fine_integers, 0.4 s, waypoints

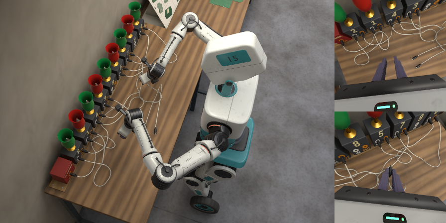R 508 -131 111, 36 -30 -88, -62 -79 1, 13. L 486 249 178, 27 -6 -96, -24 -97 0, 27. Base. Camera 103 968 1804, 12 -48 -87, -96 -29 3
50833,-13094,11051,27378,-9410,6767,1255,48556,24905,17833,30576,-3764,4307,2654,0,0,0

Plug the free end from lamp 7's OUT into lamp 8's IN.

58597,-7042,8904,29732,-3336,7440,11,48576,24892,17829,30569,-3763,4304,2654,6,-1,0
